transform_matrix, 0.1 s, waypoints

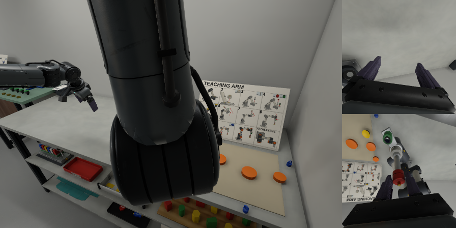R 360 -43 327, 38 22 -90, -45 89 3, 37. L 347 379 209, 32 25 -91, 4 96 28, 94. Base. Camera -113 -387 585, 74 44 -51, 49 -87 -5
right matrix: -0.807 -0.451 0.382 0.360 -0.394 0.892 0.222 -0.043 -0.441 0.029 -0.897 0.327; gripper: 0.037
left matrix: -0.945 0.043 0.325 0.347 0.131 0.958 0.254 0.379 -0.300 0.282 -0.911 0.209; gripper: 0.094
base: 0.000 0.000 0.000

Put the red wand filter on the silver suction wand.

right matrix: -0.808 -0.451 0.378 0.360 -0.397 0.892 0.217 -0.043 -0.435 0.025 -0.900 0.327; gripper: 0.044
left matrix: -0.944 0.050 0.327 0.347 0.139 0.957 0.255 0.379 -0.300 0.286 -0.910 0.209
